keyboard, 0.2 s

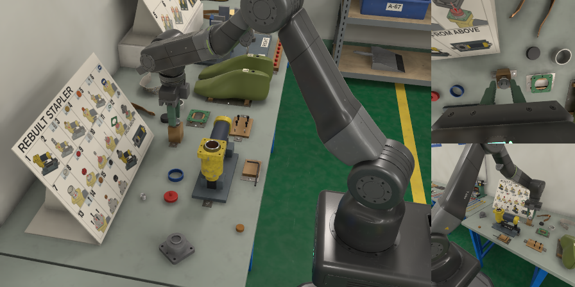R -114 793 1114, 0 100 0, 21 0 98, 31. Base. Camera 1673, 0 62 78, 100 -1 0

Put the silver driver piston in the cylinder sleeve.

> x21
